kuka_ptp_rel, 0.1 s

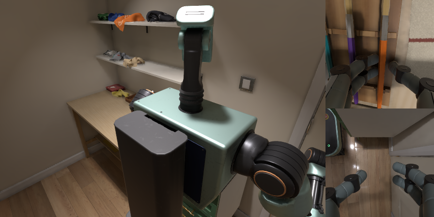R joints 5 22 118 38 -105 15, 458 -252 113, 20 26 -94, 98 0 21, 40, tips 0 -29 145, 12 28 146, -12 28 146. L joints 40 7 54 6 -83 -5, 655 299 24, 18 0 -98, -98 1 -18, 14, tips 0 22 146, 12 -9 147, -12 -9 147. Torso joints 724. Base. Camera -315 -270 816, 61 64 -48, 71 -70 -3

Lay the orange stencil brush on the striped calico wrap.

R: GRIP(40.6)
L: GRIP(0.0)
L: SET_thumb({thumb_x 0.0, thumb_y -3.6, thumb_z -1.5})
L: SET_index({index_x 0.0, index_y 2.1, index_z -1.2})
L: SET_middle({middle_x 0.0, middle_y 2.1, middle_z -1.3})
